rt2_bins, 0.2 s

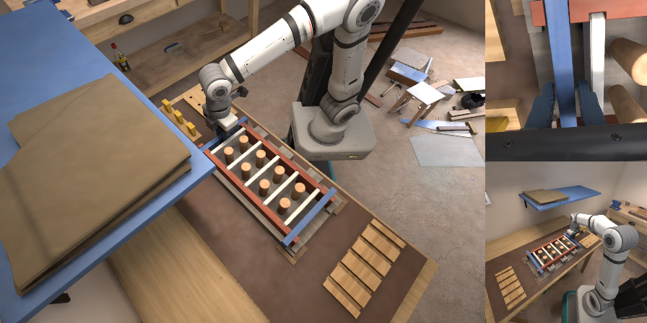R 229 -445 78, 0 0 -100, 74 67 0, 25. Base. Camera 671 -382 683, -49 0 -87, 2 100 -1

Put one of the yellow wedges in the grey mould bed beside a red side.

0 128 128 138 127 127 128 197 128 128 128
